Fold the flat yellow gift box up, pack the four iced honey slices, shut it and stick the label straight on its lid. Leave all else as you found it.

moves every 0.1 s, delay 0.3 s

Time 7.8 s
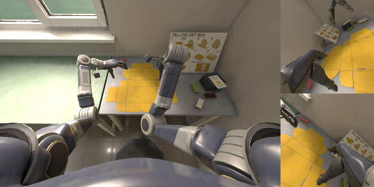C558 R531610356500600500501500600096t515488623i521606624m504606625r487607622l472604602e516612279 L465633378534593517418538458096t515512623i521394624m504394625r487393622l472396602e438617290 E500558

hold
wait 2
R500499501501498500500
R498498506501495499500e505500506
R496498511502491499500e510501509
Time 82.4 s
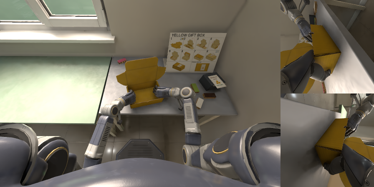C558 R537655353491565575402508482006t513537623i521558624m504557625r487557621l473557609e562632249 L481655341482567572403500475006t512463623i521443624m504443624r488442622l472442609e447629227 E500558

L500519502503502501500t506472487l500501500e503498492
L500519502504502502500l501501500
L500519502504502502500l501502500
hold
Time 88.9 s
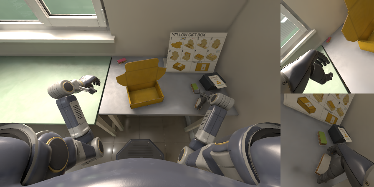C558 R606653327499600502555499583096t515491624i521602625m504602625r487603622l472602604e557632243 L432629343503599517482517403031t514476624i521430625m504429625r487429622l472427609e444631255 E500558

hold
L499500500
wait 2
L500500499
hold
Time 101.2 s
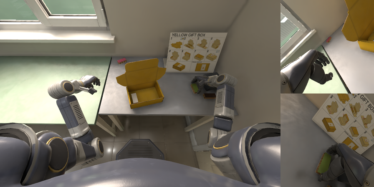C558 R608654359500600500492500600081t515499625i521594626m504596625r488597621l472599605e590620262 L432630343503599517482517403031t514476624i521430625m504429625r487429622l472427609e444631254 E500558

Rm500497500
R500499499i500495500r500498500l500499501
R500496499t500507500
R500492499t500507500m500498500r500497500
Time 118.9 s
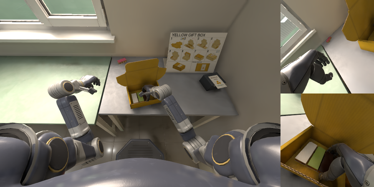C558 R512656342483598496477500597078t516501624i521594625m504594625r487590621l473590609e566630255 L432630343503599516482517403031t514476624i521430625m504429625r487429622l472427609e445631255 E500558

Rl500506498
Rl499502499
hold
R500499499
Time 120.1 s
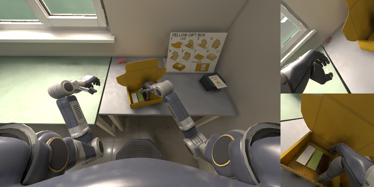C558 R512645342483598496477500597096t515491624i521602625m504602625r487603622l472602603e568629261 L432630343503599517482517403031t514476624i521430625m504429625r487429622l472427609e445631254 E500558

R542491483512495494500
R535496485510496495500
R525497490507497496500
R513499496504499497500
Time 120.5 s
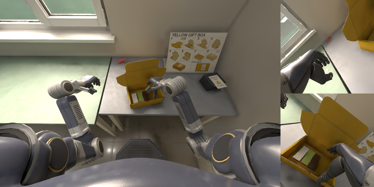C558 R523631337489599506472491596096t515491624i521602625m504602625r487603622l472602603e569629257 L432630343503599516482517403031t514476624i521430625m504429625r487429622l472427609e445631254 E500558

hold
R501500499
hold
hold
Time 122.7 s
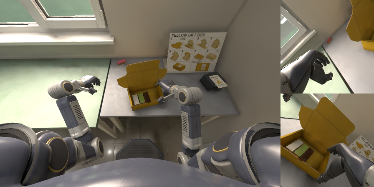C558 R534629333494598517467482593096t515491624i521602625m504602625r487603622l472602603e555632242 L431629343503599517482517403031t514476624i521430625m504429625r487429622l472427609e444632255 E500558

B504507496
B504507495
B504508495
B505508495
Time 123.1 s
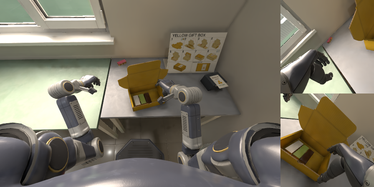C558 R534630333494598517467482593096t515491624i521602625m504602625r487603622l472602603e556632242 L432630343503599516482517403031t514476624i521430625m504429625r487429622l472427609e444631254 E500558

B505508495
B505508494
B505509494
B505509494
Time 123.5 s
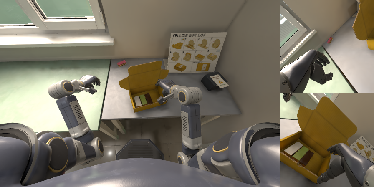C558 R534629333494598517467482593096t515491624i521602625m504602625r487603622l472602603e556632242 L432630343503599517482517403031t514476624i521430625m504429625r487429622l472427609e445631255 E500558

B505509494
B505509494
B505509494
B505509494
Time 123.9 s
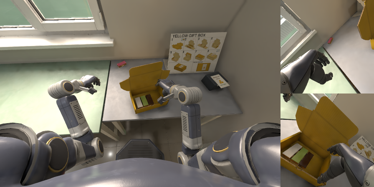C558 R534629333494598517467482593096t515491624i521602625m504602625r487603622l472602603e556632242 L432630343503599516482517403031t514476624i521430625m504429625r487429622l472427609e444631255 E500558

B505509494
B505508495
B505507495
B504507495
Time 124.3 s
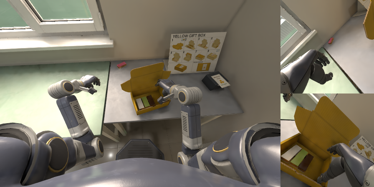C558 R534629333494598517467482593096t515491624i521602625m504602625r487603622l472602603e556632242 L432630343503599516482517403031t514476624i521430625m504429625r487429622l472427609e444631255 E500558

B504507496
B503506497
B503505497
B502504497
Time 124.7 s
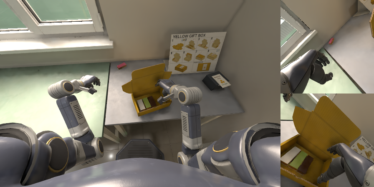C558 R534630333494598517467482593096t515491624i521602625m504602625r487603622l472602603e556632242 L432630343503599516482517403031t514476624i521430625m504429625r487429622l472427609e444631254 E500558

B502503498
B502502498
B501502499
hold
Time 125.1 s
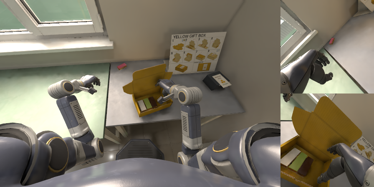C558 R534629333494598517467482593096t515491624i521602625m504602625r487603622l472602603e556632242 L432630343503599516482517403031t514476624i521430625m504429625r487429622l472427609e445631255 E500558

hold
B501500499
B501501499
B501502498
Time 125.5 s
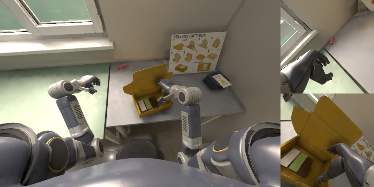C558 R534630333494598517467482593096t515491624i521602625m504602625r487603622l472602603e556632242 L432630343503599516482517403031t514476624i521430625m504429625r487429622l472427609e445631254 E500558

B501503498
B502503498
B502504498
B502504498
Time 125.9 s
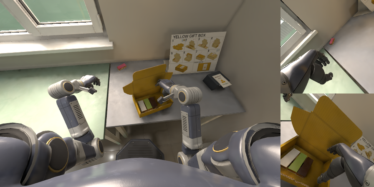C558 R534630333494598517467482593096t515491624i521602625m504602625r487603622l472602603e556632242 L432630343503599516482517403031t514476624i521430625m504429625r487429622l472427609e444631255 E500558

B503504497
B503504497
B503505497
B502505497
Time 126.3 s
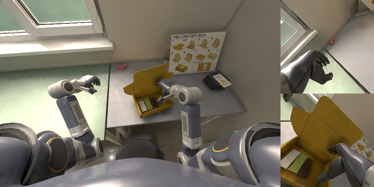C558 R534629333494598517467482593096t515491624i521602625m504602625r487603622l472602603e556632242 L432630343503599516482517403031t514476624i521430625m504429625r487429622l472427609e444631255 E500558

B502504497
B502503498
B502503498
Rm500501500 B502504498
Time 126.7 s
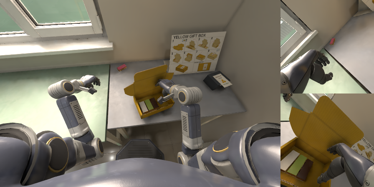C558 R534630333494598517467482593096t515491624i521602625m504602625r487603622l472602603e556632242 L432630343503599516482517403031t514476624i521430625m504429625r487429622l472427609e444631254 E500558

B502503498
B502502498
B501502499
Rm500501499
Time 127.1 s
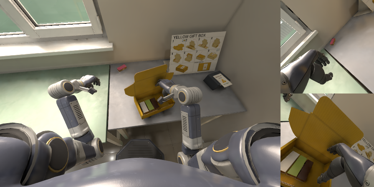C558 R534629333494598517467482593096t515491624i521602625m504602626r487603622l472602603e556632242 L432630343503599517482517403031t514476624i521430625m504429625r487429622l472427609e444631255 E500558

hold
hold
hold
L502500498t501502500i500498500m500499500r500499500l500499500
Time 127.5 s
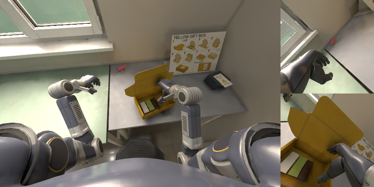C558 R534629333494598517467482593096t515491624i521602625m504602625r487603622l472602603e556632242 L432630343503599516482517403031t514476624i521430625m504429625r487429622l472427609e445631254 E500558

Rm500500501 L510501489499500503500t501510500i500490500m500490500r500490500l500491500
L520501478499500506500t500518500i500482500m500484500r500486501l500482499
L529502468499501509500t500524500i500477500m500478500r500479500l500478496
L536504462498501510500t500520501i500480501m500478501r500479500l500481494
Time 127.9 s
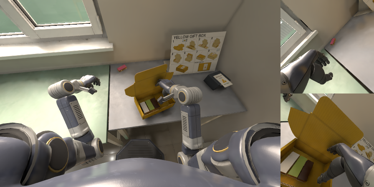C558 R534629333494598517467482593096t515491624i521602625m504603625r487603622l472602603e556632242 L432630343503599516482517403032t515477624i521430625m504429625r487429622l472427609e445632254 E500558

L538505459497500511500m500484500r500483499
L538505459497500511500t500507499i500494499
L538505459497501511500t500504499
L536504461497502511500
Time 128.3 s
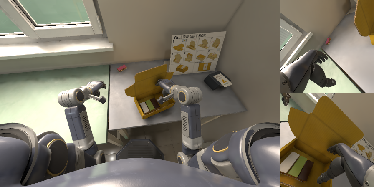C558 R534629333494598517467482593096t515491624i521602625m504603626r487603622l472602603e556632242 L443631330491599514479512403082t515501625i521404626m504405626r487406622l472402606e450632239 E500558

L532504469498504511500
L526505482498506511500
L507504509498510508500
L488502536499513503500
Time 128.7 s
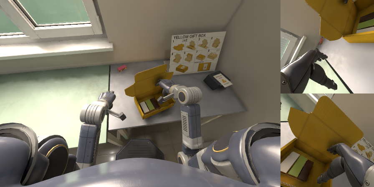C558 R534629333494598517467482593096t515491624i521602625m504603626r487603622l472602603e556632242 L459633312474596511476505403095t515509624i521401626m504397625r487397621l473399604e447628220 E500558

L478500548500514500500
L476499550500514500500
L476499549501514500500
L477498548501514499500
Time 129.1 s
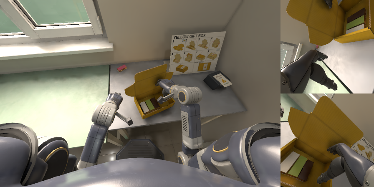C558 R534629333494598517467482593096t515491624i521602625m504603626r487603622l472602603e556632242 L463635316465593514462499407095t515509624i521401626m504397625r487397621l473399604e446629226 E500558

L481498549501512499500
L486499551501511500500
L495500552501509500500
L503499553501506500500
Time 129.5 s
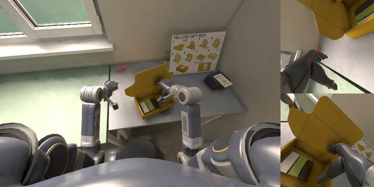C558 R534629333494598517467482593096t515491624i521602625m504603626r487603622l472602603e556632242 L453635338469593521443499418095t515509624i521401626m504397625r487397621l473399604e447632247 E500558

L509499553501505500500
L511499552501505500500
L511499552501504500500
L511500552501504500500
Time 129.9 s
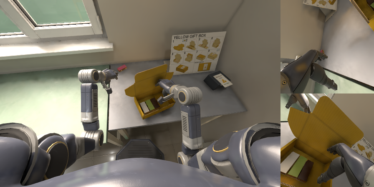C558 R534629333494598517467482593096t515491624i521602625m504603626r487603622l472602603e556632242 L451635361472593525433499426095t515509624i521401626m504397625r487397621l473399604e443628268 E500558

L512500552501505500500
L512500551501505500500
L511504549501504500500
L510510546501504499500
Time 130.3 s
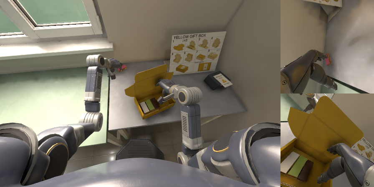C558 R534629333494598517467482593096t515491624i521602625m504603626r487603622l472602603e556632241 L456635385474593526428499431095t515509624i521401626m504397625r487397621l473399604e442619287 E500558

L508522535501503499500
L505533523
L503533511501501500500
L502524503
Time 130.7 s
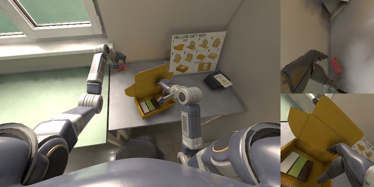C558 R534629333494598517467482593096t515491624i521602625m504603626r487603622l472602603e556632241 L461637407476593528423499436095t515509624i521401626m504397625r487397621l473399604e444604304 E500558

L501513499
hold
hold
L500500498
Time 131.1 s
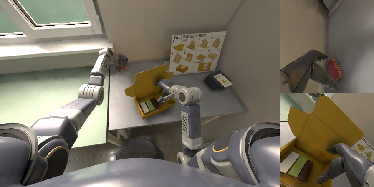C558 R534629333494598517467482593096t515491624i521602625m504603626r487603622l472602603e556632241 L462650414477593528422500438095t515509624i521401626m504397625r487397621l473399604e446597309 E500558

Lt500496500i500498499m500503500r500504500l500503502
L501506498501499501500t500487500i500506499m500512500r500512500l500509504
L501512499501498501500i500506499m500512500
L501513499t500495500i500506499m500505500r500505500l500502501
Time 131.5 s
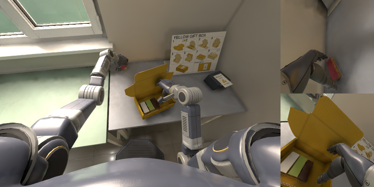C558 R534629333494598517467482593096t515491624i521602625m504603626r487603622l472602603e556632241 L462651414477593529422500438095t515509624i521401626m504397625r487397621l473399604e446598309 E500558

L500510499t500498500i500495499r500502500l500501501
L500508498t501493501i500497500
Lt501489501i500500501m500503500
Lt501489501i500503501m500504500r500502500
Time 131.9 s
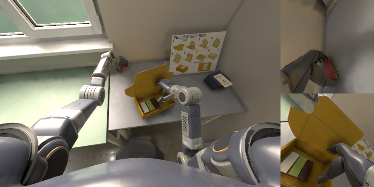C558 R534629333494598517467482593096t515491624i521602625m504603626r487603622l472602603e556632241 L462655415476593529423500436077t514499624i521407626m504408625r487408621l473406608e447598309 E500558

Lt501489501i500505501m500506500l500501501
L500497498t500490500m500507500r501503500
L500493498r501503500
L500484499r500503500
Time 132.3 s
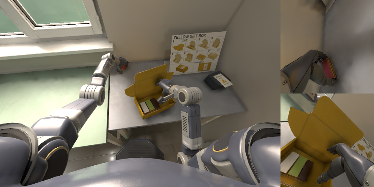C558 R534629333494598517467482593096t515491624i521602625m504603626r487603622l472602603e556632241 L462657414476593529423500436075t515496625i521405626m504406625r487408621l473407608e447598309 E500558

L500475499t500491500r500503500
L500465498i500503500m500506500r500503500l499499500
L499458495
L497461484500499500500t499491500i500503500m501506500r500503500
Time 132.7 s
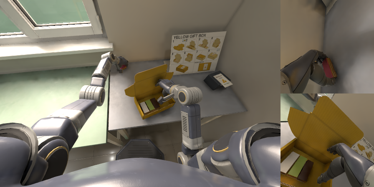C558 R534629333494598517467482593096t515491624i521602625m504603626r487603622l472602603e556632241 L462654414476593529423500436072t516494625i521407626m504407625r488410621l473410609e447598308 E500558

L495469469500497500500
L491483456500496500500l500501500
L489495449500496500500t499493500
L489501446499495500500t499494500i500501500m500505499r500500501
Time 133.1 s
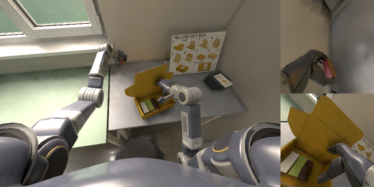C558 R534629333494598517467482593096t515491624i521602625m504603626r487603622l472602603e556632241 L462638411476592529423500436070t516493625i521408626m504409626r487412621l472409609e445601306 E500558

L490502446499495500500t499496500m500503500r500499500
L490503446499496500500t499497500i500499500m500502500
L490503445499496500500t500498500
L489502445499495500500m500503500
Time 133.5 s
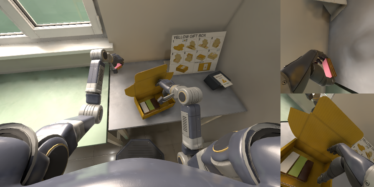C558 R534629333494598517467482593096t515491624i521602625m504603626r487603622l472602603e556632241 L457633391474592528428501431068t515493625i521409626m504409626r487413622l472410609e442617291 E500558

L490502446499495501500r500501500
L493502446499494501500
L498502445499493500500t500497500
L507502446499491500500t500496500i500501500
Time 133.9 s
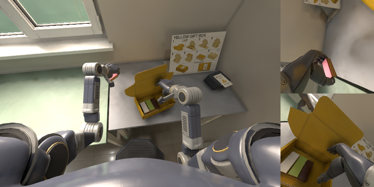C558 R534629333494598517467482593096t515491624i521602625m504603626r487603622l472602603e556632242 L452634367473592527432501426069t515493625i521408626m504409626r487413621l472410609e442627272 E500558

L515501448499489500500m500504499
L520501449499487500500
L522501450499486500500t500497500l500501500
L524501450500486500500i500499500m500502500
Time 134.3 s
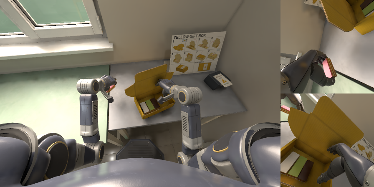C558 R534629333494598517467482593096t515491624i521602625m504603626r487603622l472602603e556632242 L451635343470592523441501419069t515493625i521408626m504409626r487413621l472410609e446632250 E500558

L524501450500487501500t499498500
L523499450499488501500e490489465
L523497451499488500500m500503500
L523494451500491500500t500497500
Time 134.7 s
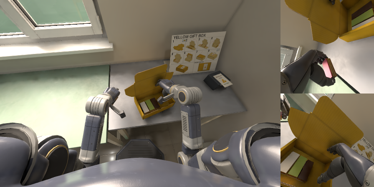C558 R534630333494598517467482593096t515491624i521602625m504603626r487603622l472602603e556632242 L460635321466593516459501409069t515493625i521408626m504409625r487414621l472411609e447630229 E500558

L522490452500495500500t500496500i500501500m500504500
L517489461499497500500
L512491473
L507496486t499497500m500503500
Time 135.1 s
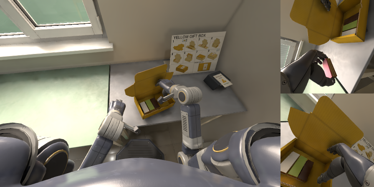C558 R534630333494598517467482593096t515491624i521602625m504603626r487603622l472602603e556632242 L470634299463592511475501403070t515493625i521408626m504409625r487414621l472411609e441625216 E500558

Li500499500m500502500
Lt500498500
L500500499
L499500500t500497500m500503500
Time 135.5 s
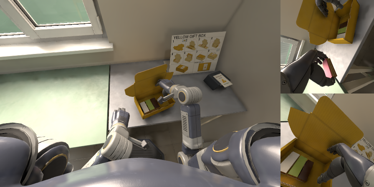C558 R534630333494598517467482593096t515491624i521602625m504603626r487603622l472602603e556632242 L475630287463593509477501403069t515493625i521408626m504409626r487414621l472411609e437625217 E500558

L493500509i500501500
L485499521
L477499532
L472499540
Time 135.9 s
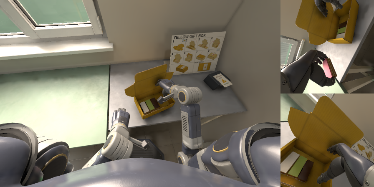C558 R534630333494598517467482593096t515491624i521602625m504603626r487603622l472602603e556632242 L475630287463593509477500403070t515494625i521408626m504409626r487414621l472411609e437625217 E500558

L469498543
L469498544i500499500
L469498544
L469498542t499498500
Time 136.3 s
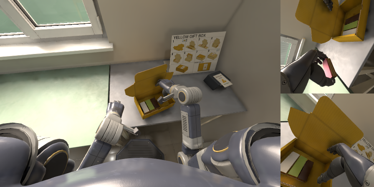C558 R534630333494598517467482593096t515491624i521602625m504603626r487603622l472602603e556632242 L466630300463593508477500403070t515493625i521408626m504409626r487414621l472411609e443627220 E500558

L475499533t499497500
L483499523i500501500
L491498511t500496500
L497499503
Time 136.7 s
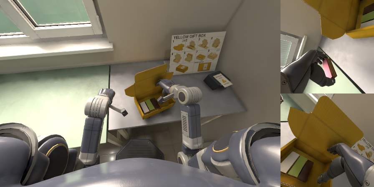C558 R534630333494598517467482593096t515491624i521602625m504603626r487603622l472602603e556632242 L453630320463593508477500403070t515494625i521407626m504409626r487414621l472411609e447631235 E500558

hold
Lt500497500
Li500499499
Lt500498500
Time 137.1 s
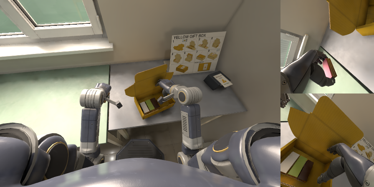C558 R534630333494598517467482593096t515491624i521602625m504603626r487603622l472602603e556632242 L448629326463593509477500403070t515493625i521408626m504409626r487414621l472411609e447632241 E500558

Lm500502500 B499498501
Lt500499500i500499500 B496492506
B490484513
Lt499500500i500499500r500499500 B485474520
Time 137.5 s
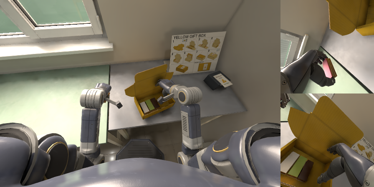C558 R534630333494598517467482593096t515491624i521602625m504603626r487603622l472602603e556632242 L448630326463593509477500403070t515494625i521408626m504409626r487414621l472411609e447632241 E500558

B481465527
B477458532
Lt500498500 B473452537
Lt500497500i500501500r500501500 B471447541
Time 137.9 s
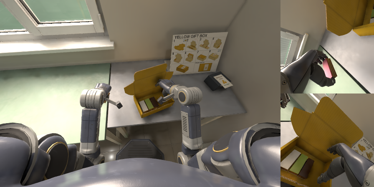C558 R535629333495598517467483593096t515491624i521602625m504603626r487603622l472602603e557632241 L449630326464593509477500403071t515494624i521407625m504409626r487414621l472411609e449632240 E500558

L501499499t500496500m500503499 B470444543
B469442544
Lt500497500m500502499 B469442544
Lt500498500m500502500 B470444543
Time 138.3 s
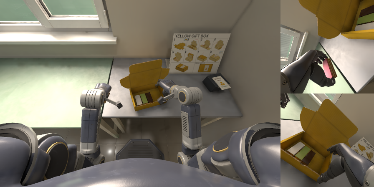C558 R534629333494598517467482593096t515491624i521602625m504603626r487603622l472602603e556632242 L448630326463593509477500403072t515495624i521406625m504409626r487413621l472411609e448632241 E500558

Lt500499500i500499500 B472447541
B474452537
Lm500502500 B477458532
B480465527
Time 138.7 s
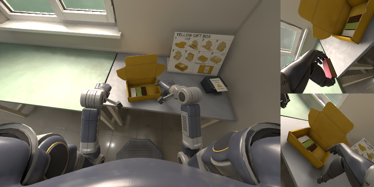C558 R534630333494598517467482593096t515491624i521602625m504603626r487603622l472602603e556632242 L448629327463593509477500403071t515494624i521407625m504409625r487413621l472411609e447632242 E500558

B485473521
B490482514
B495492507
hold
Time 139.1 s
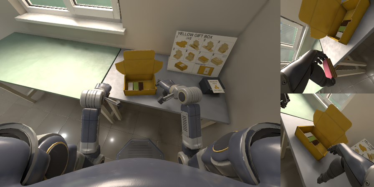C558 R534630333494598517467482593096t515491624i521602625m504603626r487603622l472602603e555632242 L448629327463592509477500403072t515495624i521406625m504409625r487414621l472411609e446632242 E500558

hold
hold
hold
hold
